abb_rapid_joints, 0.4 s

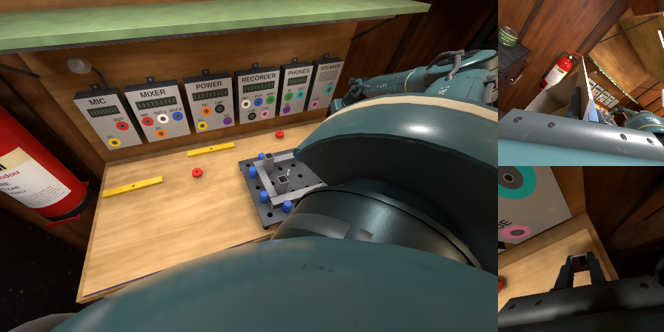R joints 76 97 -113 58 -63 32 -6, 269 -813 75, 35 -33 -88, -68 -73 0, 25. L joints 49 124 -77 88 26 83 99, 294 539 409, 70 -71 -1, -62 -62 48, 3. Torso joints 465. Base. Head -49 48. Camera 82 -59 550, 44 -50 -75, -75 -66 0
T_ROB_R: MoveAbsJ [76.0,97.5,-112.9,57.5,-63.4,32.2,-5.7], vmax, fine, tool0;
T_ROB_R: g_MoveTo 24.6;
T_ROB_L: MoveAbsJ [49.3,124.0,-77.1,87.6,25.7,83.5,98.6], vmax, fine, tool0;
T_ROB_L: g_MoveTo 2.8;
Set_torso [464.6];
Set_base [0.0,0.0,0.0];
Set_head [-48.7,48.1];

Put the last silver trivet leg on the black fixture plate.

T_ROB_R: MoveAbsJ [71.9,105.3,-100.1,72.3,-85.7,40.3,21.8], vmax, fine, tool0;
T_ROB_R: g_MoveTo 0.0;
T_ROB_L: MoveAbsJ [49.7,123.7,-77.6,87.7,26.3,83.7,98.4], vmax, fine, tool0;
T_ROB_L: g_MoveTo 0.5;
Set_torso [466.0];
Set_base [0.2,0.1,0.0];
